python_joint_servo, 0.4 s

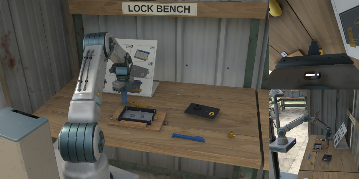R joints -25 56 -7 69 8 55 120, 661 229 16, -1 1 -100, 97 -23 -1, 0. Torso joints 527. Base. Camera -497 -519 754, 77 46 -44, 49 -87 -5
arm.servo_j([-0.428, 0.979, -0.124, 1.207, 0.135, 0.967, 2.089])
arm.gripper.move(0.000)
torso.move(0.527)
base.move(0.000, 0.000, 0.000)

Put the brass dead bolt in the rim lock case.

arm.servo_j([-0.420, 0.941, -0.127, 1.213, 0.131, 1.000, 2.073])
arm.gripper.move(0.055)
